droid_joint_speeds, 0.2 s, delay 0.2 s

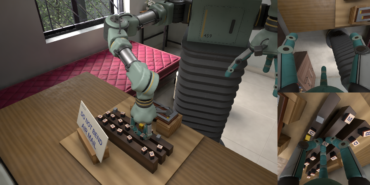R joints 89 34 -108 83 -113 85 -139, 563 -222 89, 0 0 -100, 95 -30 0, 11, tips 0 -12 147, 13 6 148, -12 5 148. L joints 115 29 -97 102 -103 111 -54, 462 111 344, 0 0 -100, 0 -100 0, 142, tips 0 82 147, 71 -41 147, -71 -41 147. Torso joints 404. Base. Camera 1075 -83 659, -78 -24 -58, -30 95 0

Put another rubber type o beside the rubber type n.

[0.14, 0.06, 0.01, 0.13, 0.07, 0.12, -0.02, 1.00, 0.000, 0.000, 0.000, 0.000, 0.000, 0.000, 0.000, 0.000, 0.000, 0.00, 0.00, 0.00, 0.00, 0.00, 0.00, 0.00, 0.00, 0.000, 0.000, 0.000, 0.000, 0.000, 0.000, 0.000, 0.000, 0.000, 0.000, 0.000, 0.000, 0.00]
